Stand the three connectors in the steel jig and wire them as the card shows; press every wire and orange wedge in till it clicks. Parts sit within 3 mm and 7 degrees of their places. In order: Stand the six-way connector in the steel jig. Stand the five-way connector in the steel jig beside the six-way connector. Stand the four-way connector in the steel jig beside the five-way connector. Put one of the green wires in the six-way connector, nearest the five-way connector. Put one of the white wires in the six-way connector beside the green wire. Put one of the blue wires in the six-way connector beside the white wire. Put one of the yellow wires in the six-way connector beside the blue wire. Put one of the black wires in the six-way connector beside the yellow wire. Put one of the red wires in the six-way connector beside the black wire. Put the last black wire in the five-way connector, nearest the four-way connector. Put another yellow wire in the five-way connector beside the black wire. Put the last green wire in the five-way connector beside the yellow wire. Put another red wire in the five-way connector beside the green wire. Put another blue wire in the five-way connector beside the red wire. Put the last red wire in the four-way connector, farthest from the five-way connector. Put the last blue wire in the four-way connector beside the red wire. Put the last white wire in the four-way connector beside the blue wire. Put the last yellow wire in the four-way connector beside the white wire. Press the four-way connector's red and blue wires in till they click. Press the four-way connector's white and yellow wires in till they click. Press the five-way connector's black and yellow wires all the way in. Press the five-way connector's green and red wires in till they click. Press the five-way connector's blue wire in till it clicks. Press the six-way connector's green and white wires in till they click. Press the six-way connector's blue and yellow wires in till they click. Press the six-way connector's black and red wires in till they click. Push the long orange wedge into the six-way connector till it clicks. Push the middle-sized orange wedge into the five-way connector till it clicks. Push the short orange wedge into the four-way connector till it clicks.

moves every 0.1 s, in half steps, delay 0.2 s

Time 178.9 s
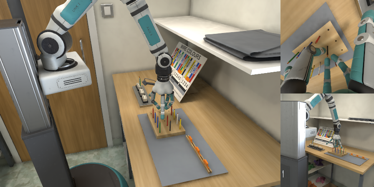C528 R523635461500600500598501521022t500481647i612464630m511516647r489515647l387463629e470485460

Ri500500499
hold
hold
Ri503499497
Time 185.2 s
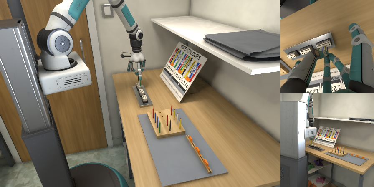C528 R491627555500600500589500546000t500492646i589471645m506507646r495505646l411471645e449486506

R500506498
R502508496m495491494r504495496
R504510496
R504512496
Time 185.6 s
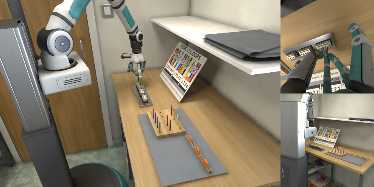C528 R491629555500600500589500546000t500492646i589471645m506507646r495505646l411471645e450487507

R502512496
R500508496
R500502498
R500500498
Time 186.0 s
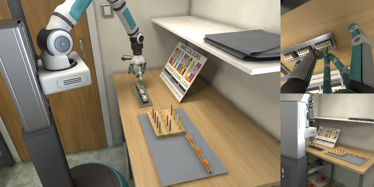C528 R492632555500600500589500546000t500492646i589471645m506507646r495506646l411471645e451488508

hold
hold
Rt501505497m496493496r503496498
R498500498t500502499m499498498r501499499
